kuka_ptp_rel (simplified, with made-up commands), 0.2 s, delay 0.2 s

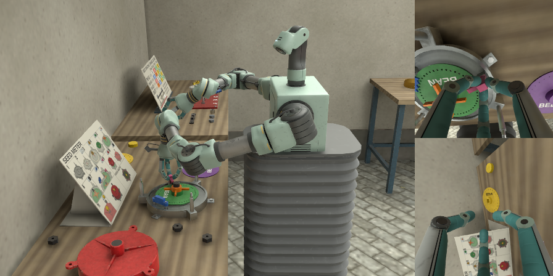R joints 80 66 -79 130 65 -100 -39, 557 -355 235, 79 -21 -58, -35 61 -71, 38, tips 0 -27 147, 23 14 146, -23 13 146. L joints 68 -1 -69 75 110 -133 -132, 511 -59 67, 0 2 -100, 35 -94 -2, 10, tips 0 11 145, 12 -7 146, -12 -8 145. Torso joints 375. Base. Camera 255 1487 844, 6 -93 -37, -100 -5 -3

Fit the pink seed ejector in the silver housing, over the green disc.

R: PTP_REL {A1 0.01, A2 0.01, A3 0.00, A4 0.06, A5 0.02, A6 -0.06, A7 0.05}
R: GRIP(37.5)
L: PTP_REL {A1 -0.23, A2 -0.02, A3 -0.01, A4 0.02, A5 -0.33, A6 0.16, A7 -0.12}
L: GRIP(0.3)
L: SET_thumb({thumb_x 0.0, thumb_y 0.8, thumb_z 0.9})
L: SET_index({index_x -1.9, index_y 0.1, index_z -0.9})
